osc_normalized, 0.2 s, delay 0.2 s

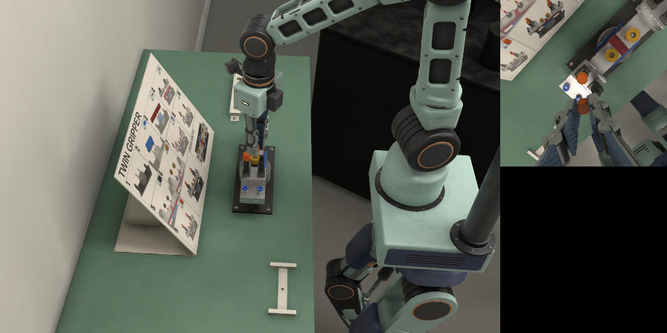R 370 -56 229, 1 0 -100, -48 -88 -1, 14. Base. Camera 331 876 1144, 4 -69 -73, -100 -7 1

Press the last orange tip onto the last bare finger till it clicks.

[-0.009, -0.014, -0.034, 0.000, 0.000, 0.000, 0.88, 0.000, 0.000, 0.000]
